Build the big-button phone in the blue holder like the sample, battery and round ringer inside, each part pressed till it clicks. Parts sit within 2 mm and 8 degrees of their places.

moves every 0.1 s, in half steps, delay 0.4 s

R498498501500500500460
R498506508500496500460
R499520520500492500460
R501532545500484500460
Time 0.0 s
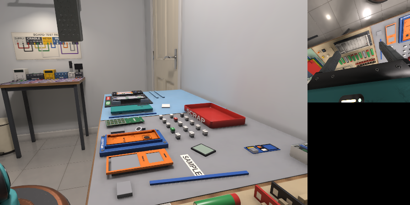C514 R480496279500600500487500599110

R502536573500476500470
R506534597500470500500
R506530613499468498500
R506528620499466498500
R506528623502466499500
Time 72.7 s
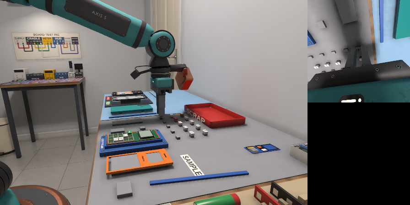C514 R502547399500600499476501597014

R437490403
R438494402
R438496404
R441496405
R441498409
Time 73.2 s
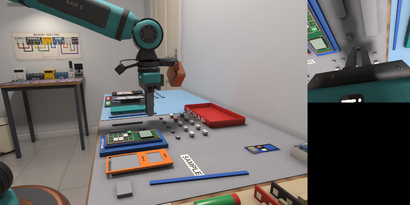C514 R491543380501600500476500597014

R450502423
R461504440
R477504465
hold
hold
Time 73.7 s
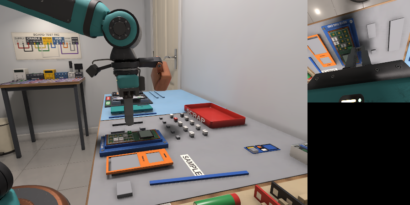C514 R478542360501600500476500597014

hold
R497498499
hold
R497502499
R500508500
R500512500
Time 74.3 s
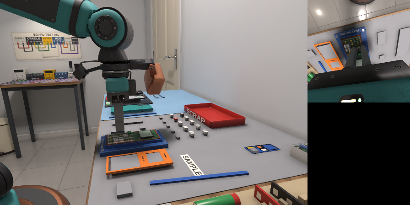C514 R475543355500600500476500597014

R499512498
R497508499
R497504499
R498500501500500500506
hold
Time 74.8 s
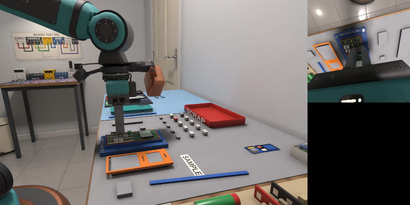C514 R475545355500600500476501597014

hold
hold
hold
hold
R497494499
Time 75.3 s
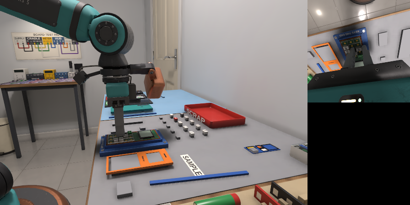C514 R475546355500600500476500597020

R497490499
hold
R498492501
hold
R498498501500500500487
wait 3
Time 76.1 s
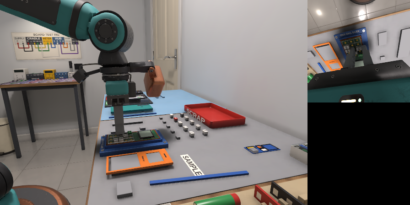C514 R475545355500600500476500597020

R499500498
R499504498
R499512498
R498516501
R498516501
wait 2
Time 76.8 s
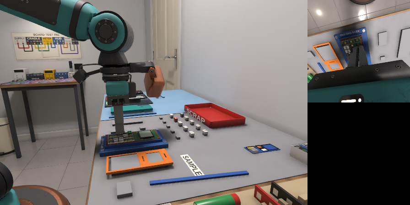C514 R475545355500600500476500597005

R498500501
R504486502
R532482505
R563480509500500500521
R597490513
R614494514
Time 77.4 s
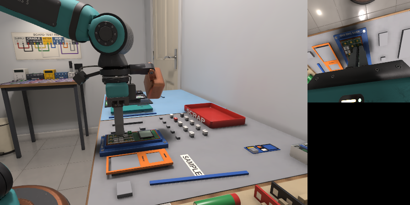C514 R475546355500600499476501597005

R622498516
R624500517
R622504519
R616508517
R597512513
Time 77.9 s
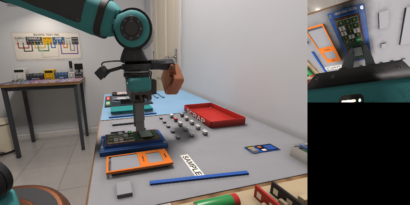C514 R493543357500600499476500597026

R573516510
R540512507
R517504504
hold
hold
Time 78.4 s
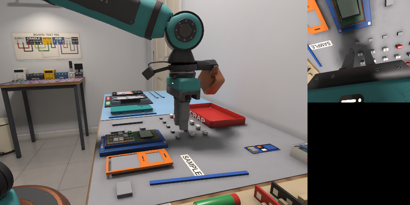C514 R519546361499600499476500597026

hold
R498508501
R498518501
R498518501
hold
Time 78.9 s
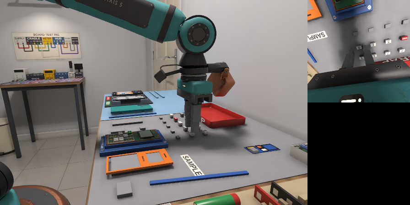C514 R523547362500600500476500597026

R497500499
R497498499502500499487
hold
hold
hold
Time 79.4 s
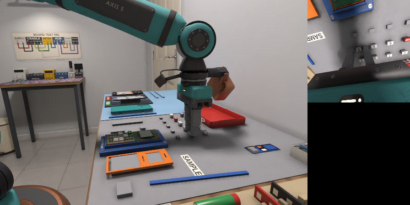C514 R523550362500600500476500597026

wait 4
R499498503
hold
hold
hold
R497488499
R493478500
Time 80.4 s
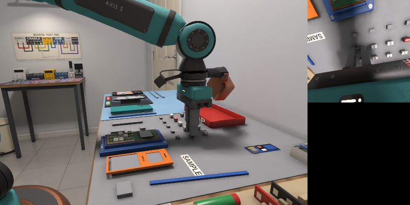C514 R523550362500600500476500597014

R472468494
R446466490
R416470481
R398478478
R388486475
R385490474
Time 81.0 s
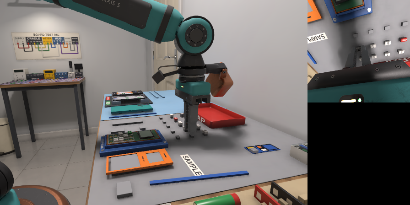C514 R519546361500600500476500597014

R385492474
R385494474
R387498473
R391500475
R409502481
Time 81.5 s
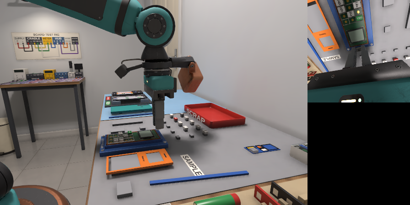C514 R495542355501600500476500597014

R428504485
R458504491
hold
hold
hold
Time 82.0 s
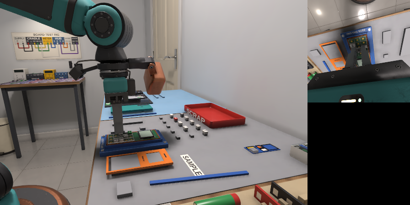C514 R473543350501600500476500597014

R497502499
R496508501
R496512501
R498512501
hold
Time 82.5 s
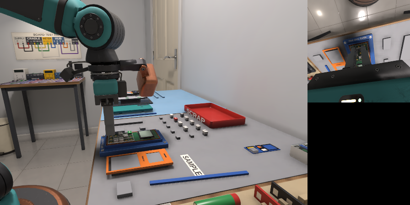C514 R471543350500600500476500597014

R497502499500500500506
hold
R497498499
hold
hold
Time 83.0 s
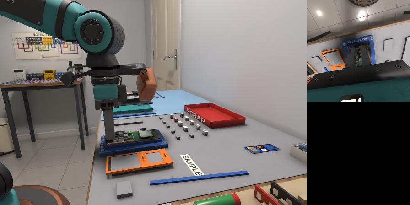C514 R470546350500600500476500597020

R498494501
R498490501
R498490501
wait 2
R497496499500500500487
hold
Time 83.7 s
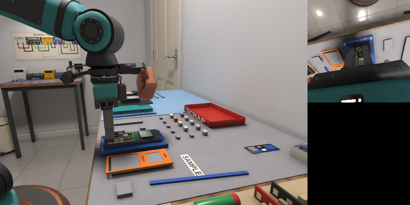C514 R470545350500600500476500597020

hold
hold
R500502500
R501506502
R501514502
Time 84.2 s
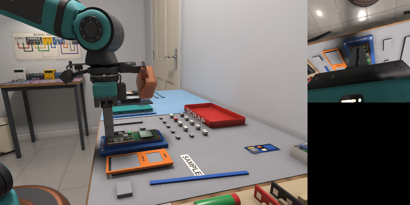C514 R470545350500600500476500597005

R498518501
R497516499
hold
hold
R498500501
R504486502
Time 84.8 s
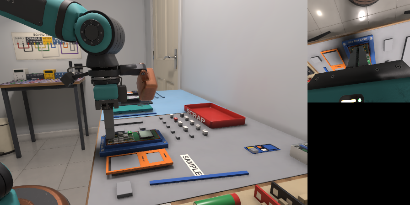C514 R471546350500600500476500597005

R525482512
R551482524500500500521
R581488536
R598494544
R604496547
R605500548
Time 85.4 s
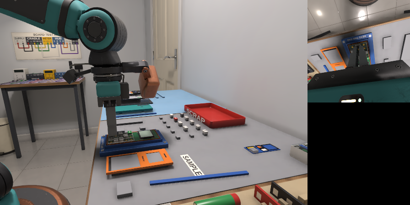C514 R475544352500600500476500597016

R605500548
R605502548
R603504548
R596508545
R582512538
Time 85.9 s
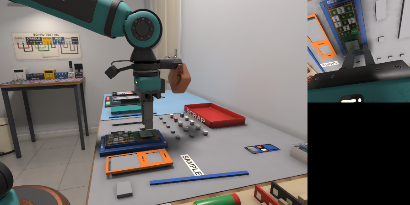C514 R498544362500600500476500597026

R562514529
R534510516
hold
R501498502
hold
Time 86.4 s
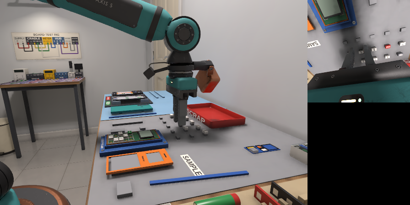C514 R518546371500600500476500597026

hold
R499508498
R499516498
R497518499
hold
hold
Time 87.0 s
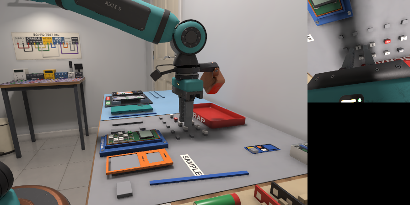C514 R520547372500600500476500597026

hold
R500498500500500500487
hold
hold
R497498499
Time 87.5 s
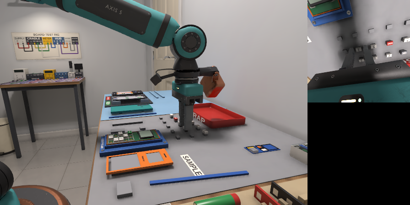C514 R520550372500600500476500597026

hold
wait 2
R498488501
R494478499
R473468491
R446466480
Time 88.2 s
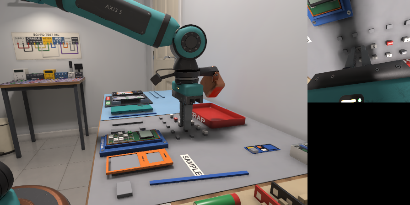C514 R520550372500600500476500597014

R415468469
R397476462
R387484459
R386490457
R387494459
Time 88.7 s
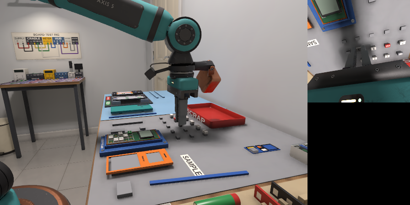C514 R512544369500600500476500597014

R393498460
R409502466
R428504473
R457504485
hold
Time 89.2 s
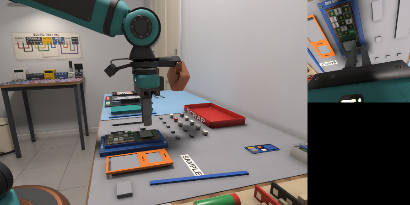C514 R488542360500600500476500597014

hold
hold
hold
R497504499
R497510499
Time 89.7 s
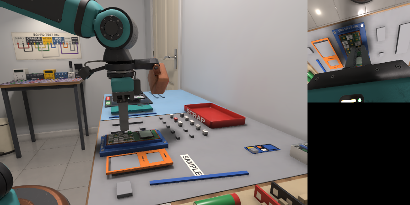C514 R478543356500600500476500597014

R497514499
R500510500
R500506500
R500502500500500500506
hold
hold
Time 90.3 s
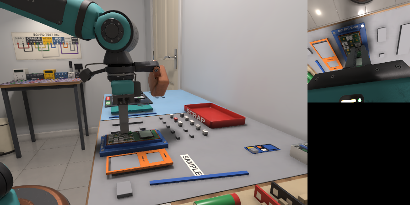C514 R478545356500600500476500597014

hold
hold
hold
R497494499
R497488499
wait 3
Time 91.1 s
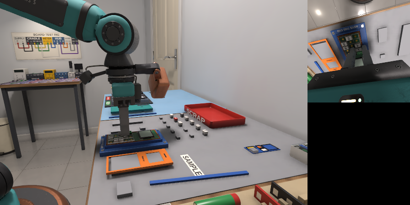C514 R478546356500600500476500597020

R498498501499500498487
hold
hold
hold
R500502500
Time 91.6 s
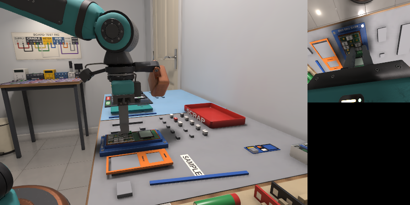C514 R478545356500600500476500597014

R500506500
R499512498
R497516499
R497516499
hold
hold
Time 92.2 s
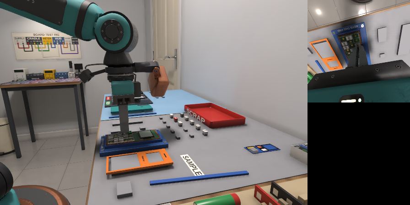C514 R478546356500600500476500597005

R498500501
R502486503
R525482517
R552480536500500500521
R580490553
R595496565
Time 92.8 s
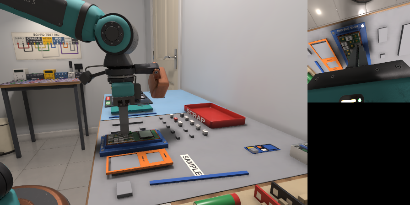C514 R479546356500600500476500597005

R602500569
R603500571
R601504568
R595508565
R581512555
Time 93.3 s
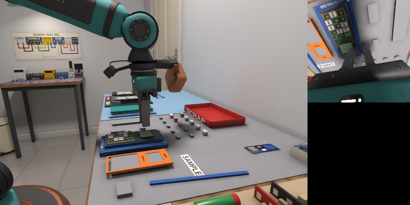C514 R496544367500600499476501597026

R561514542
R532510524
R512504511
hold
R499498498
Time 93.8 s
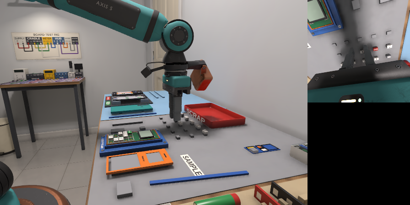C514 R516546381500600499476501597026

hold
hold
hold
hold
hold
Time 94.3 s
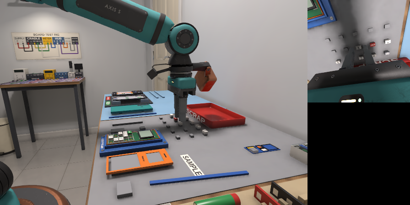C514 R518547382500600500476500597026

hold
R499508498
R499518498
R499518498
hold
R498500501
R498498501500500500487
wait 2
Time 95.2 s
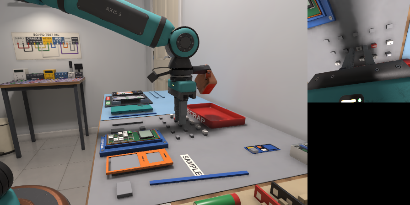C514 R518550382500600500476500597026

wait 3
R497488499
R493478497
R477468484
R458466468
R432470451
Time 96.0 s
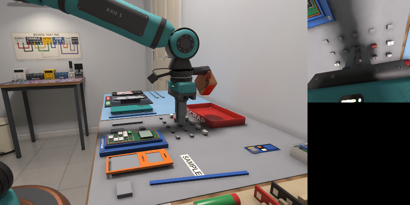C514 R518550382500600500476500597014

R419478441
R410486435
R410490435
R409492433
R409494433
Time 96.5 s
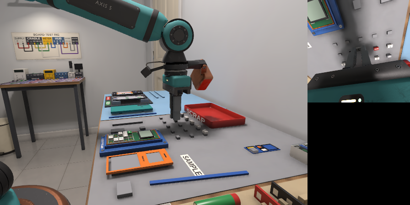C514 R510544376500600500476500597014

R410496435
R414500437
R427502447
R442504459
R466502477
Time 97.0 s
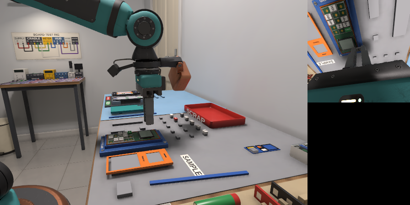C514 R490542361500600500476500597014

hold
hold
R500498500
hold
hold
